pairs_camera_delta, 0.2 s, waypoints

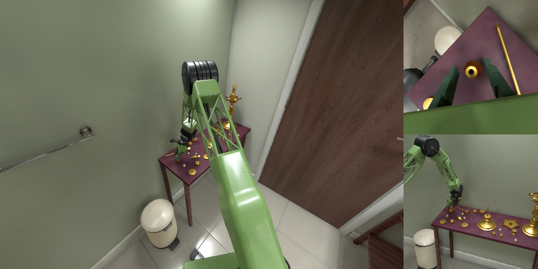R -192 171 1066, -43 80 41, -30 -56 77, 55. Base. Head -9 35. Camera 1504, 0 -81 -58

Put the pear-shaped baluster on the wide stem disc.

position x=+1 y=+20 z=+14 rotation rx=+0.1 ry=+0.0 rz=+0.1 | base forward=+0 left=+0 turn_left=+0.0 | head pan=+0.1 tilt=+0.0
